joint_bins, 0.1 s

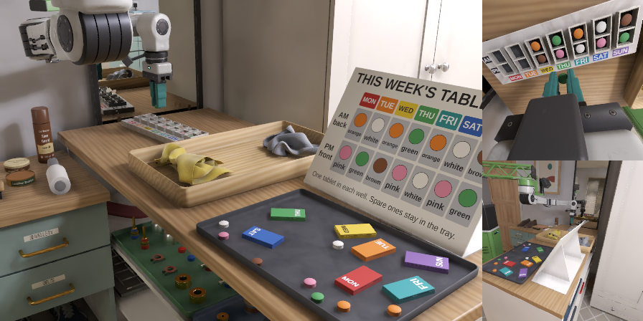R joints -71 82 87 82 -82 -93 12, 797 250 110, -1 -1 -100, -37 -93 1, 17. Torso joints 445. Base. Camera -364 -707 464, 81 47 -34, 50 -87 0

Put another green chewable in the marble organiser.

133 127 127 108 130 130 143 1 128 128 128 128
